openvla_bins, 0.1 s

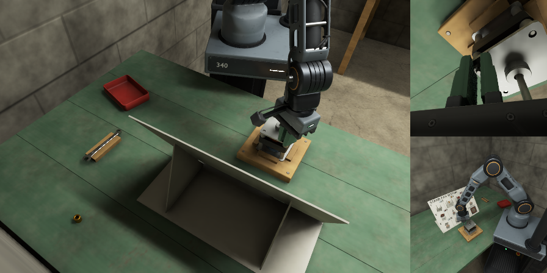R 209 2 745, -2 67 74, -48 -66 58, 9. Base. Camera 1465, 1 -67 -74

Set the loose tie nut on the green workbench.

128 127 127 129 99 96 0 128 128 128
